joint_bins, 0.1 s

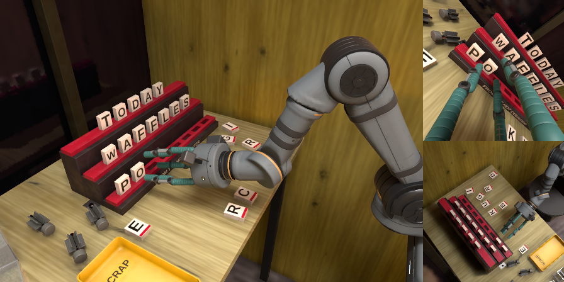R joints -20 0 28 132 34 -62 103, 747 183 94, 95 10 -30, 31 0 95, 49. Torso joints 576. Base. Camera 323 637 571, 41 -72 -55, -87 -50 0

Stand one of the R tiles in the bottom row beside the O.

134 124 113 131 114 157 123 98 128 128 128 128
